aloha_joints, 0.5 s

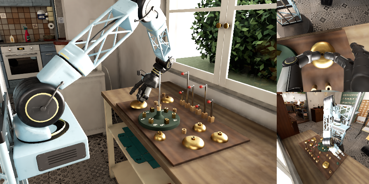R joints -4 49 27 90 4 70 -46, 597 328 65, -54 18 -82, 32 95 0, 8, tips 0 -19 159, 30 95 176, 0 13 161, -30 95 176. Torso joints 421. Base. Camera 41 -703 529, 45 83 -33, 88 -48 -2
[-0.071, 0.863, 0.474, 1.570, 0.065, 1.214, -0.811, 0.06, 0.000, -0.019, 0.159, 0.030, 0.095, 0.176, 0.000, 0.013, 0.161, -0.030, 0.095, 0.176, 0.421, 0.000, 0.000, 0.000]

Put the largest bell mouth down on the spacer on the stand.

[0.052, 0.656, 0.453, 1.721, 0.289, 1.098, -0.574, 0.00, 0.000, -0.009, 0.153, 0.030, 0.096, 0.176, 0.000, -0.002, 0.153, -0.030, 0.095, 0.176, 0.422, 0.000, 0.000, 0.000]
